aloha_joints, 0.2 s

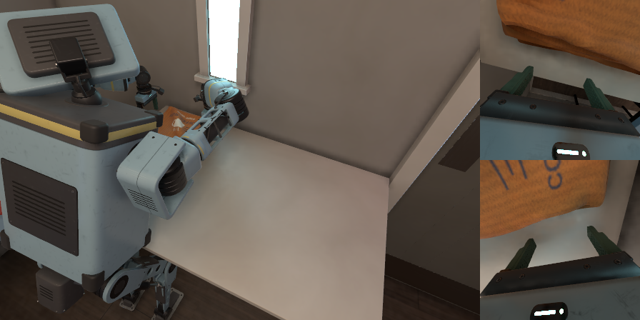R joints 121 13 -118 64 -71 69 -45, 609 -105 93, -1 1 -100, 100 3 -1, 100. L joints 105 35 -88 74 84 -84 -50, 597 248 85, -1 -1 -100, -100 -2 1, 99. Torso joints 424. Base. Camera -310 -578 887, 68 23 -70, 37 -93 5
[1.829, 0.616, -1.535, 1.297, 1.463, -1.469, -0.869, 0.90, 2.113, 0.219, -2.053, 1.114, -1.246, 1.212, -0.788, 0.91, 0.424, 0.000, 0.000, 0.000]

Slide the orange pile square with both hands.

[1.797, 0.606, -1.540, 1.281, 1.443, -1.436, -0.873, 0.90, 2.074, 0.207, -2.061, 1.092, -1.264, 1.182, -0.790, 0.91, 0.424, 0.000, 0.000, 0.000]
